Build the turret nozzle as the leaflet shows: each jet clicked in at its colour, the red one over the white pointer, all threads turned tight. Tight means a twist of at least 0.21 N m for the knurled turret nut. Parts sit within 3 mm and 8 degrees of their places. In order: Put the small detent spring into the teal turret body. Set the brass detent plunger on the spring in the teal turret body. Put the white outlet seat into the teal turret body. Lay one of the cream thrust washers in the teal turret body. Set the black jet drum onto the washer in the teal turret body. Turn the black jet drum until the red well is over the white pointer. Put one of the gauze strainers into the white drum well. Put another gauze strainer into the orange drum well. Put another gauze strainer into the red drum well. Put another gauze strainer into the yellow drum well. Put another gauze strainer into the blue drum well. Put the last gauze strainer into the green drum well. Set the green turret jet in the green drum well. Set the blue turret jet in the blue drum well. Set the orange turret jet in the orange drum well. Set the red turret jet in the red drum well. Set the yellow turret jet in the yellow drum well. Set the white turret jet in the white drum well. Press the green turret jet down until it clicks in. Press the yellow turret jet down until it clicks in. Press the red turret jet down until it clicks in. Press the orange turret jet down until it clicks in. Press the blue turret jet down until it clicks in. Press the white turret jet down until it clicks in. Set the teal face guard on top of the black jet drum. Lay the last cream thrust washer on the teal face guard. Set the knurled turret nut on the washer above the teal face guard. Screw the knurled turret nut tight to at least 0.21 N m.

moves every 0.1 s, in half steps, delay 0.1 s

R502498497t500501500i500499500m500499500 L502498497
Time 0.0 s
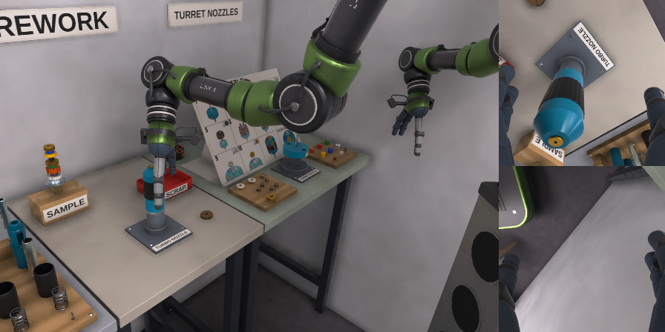C527 R626617522500600500496500600126t500425646i512574647m488574647e646531461 L457617440500600500504500400126t500575645i512426647m488426647e528553410

R502500497503496500500t500509500i500491500m500491500 L510498500502500501500
R506504495506492499500t500512500i500488500m500488500 L520498502502498504500
R511512491510482497500t500511500i500489500m500489500 L540498509505496511500
R518518486515470496500t500510499i500490499m500490499 L561496518508494516500
R523520477520456492500t500511500i500489500m500489500 L581490538517490522500
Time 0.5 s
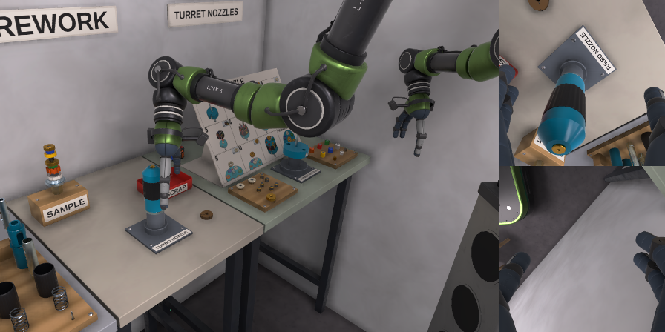C527 R627619522501600505486495599103t500439646i512559647m488559647e647535457 L463617442495600502506502400126t500575645i512426647m488426647e534555407

R533516464525442489500t500511500i500489500m500489500 L592480560525488527500t500499500i500501500m500501500
R537508451528432485500t500512500i500488500m500488500 L591472586533488526500t500491500i500509500m500509500
R542502441530428482500t500511500i500489500m500489500 L580468605540488523500t500488500i500512500m500512500
R546494435529424479500t500511500i500489500m500489500 L568466619542486517500t500489500i500511500m500511500
R547488430528422478500t500512500i500488500m500488500 L560466626542486510500t500489500i500511500m500511500
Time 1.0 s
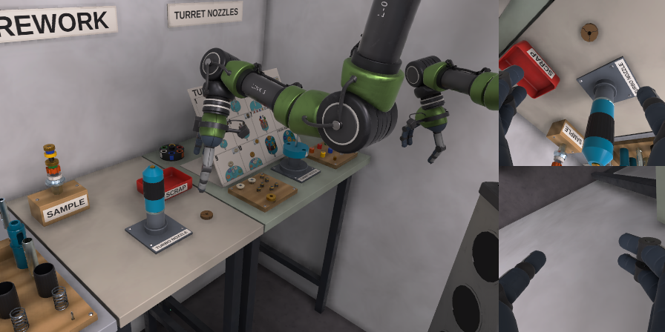C527 R635621512503596527440480578068t500457646i512542647m488542647e651551430 L480612462475594523512527405109t500564646i512438647m488438647e547558400

R548480429525422476500t500512500i500488500m500488500 L562468627541484505500t500489500i500511500m500511500
R548472426522422472500t500512500i500488500m500488500 L569472625540480496500t500489500i500511500m500511500
R549466424521424471500t500512500i500488500m500488500 L588480607535474488500t500489500i500511500m500511500
R546462425518426471500t500513500i500487500m500487500 L609488585529466479500t500489500i500511500m500511500
R541462431514436473500t500512500i500488500m500488500 L628502551519458474500t500489500i500511500m500511500
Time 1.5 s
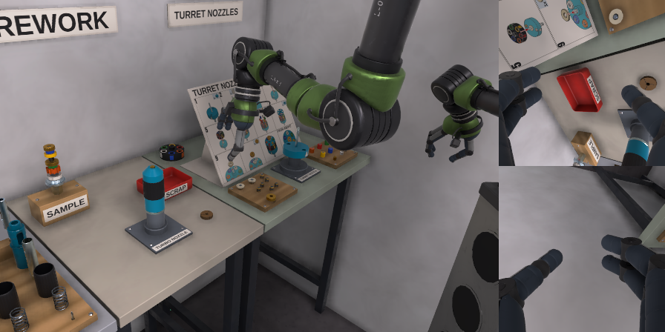C527 R645615499501590543407485533036t500473646i512526647m488526647e660558404 L494607486471586542526549417080t500549646i512452647m488452647e548557402

R534466441512446476500t500511497i500492498m500491498 L638512520509454470500t500489500i500511500m500511500
R527472455508460481500t500504500i500496500m500496500 L642522490499454470500t500489500i500512500m500512500
R518480468505472486500t500510496i500492497m500492497 L642524473494458471500t500488500i500512500m500512500
R510488483503484492500t500518491i500485494m500485494 L638524458490464473500t500488500i500512500m500512500
Rt500498501i500500501m500501501 L635522448487470474500t500494499i500505499m500505499
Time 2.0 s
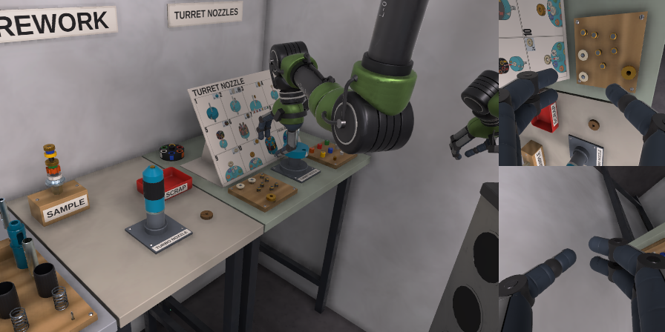C527 R651609488498587549400499497001t500492642i512510644m488510644e670556382 L527611487475591535563542435042t500530646i512471647m488471647e552558396

R502498497501498498500 L631518436483476476500t500482494i500514496m500514496
L627514428481480474500t500495499i500504499m500504499
Rt500495502m500503501 L624506421480482476500t500485495i500512497m500512497
L622502417479482478500t500503502i500498501m500498501
Ri500501500 L619494418478482479500t500506503i500497502m500497502
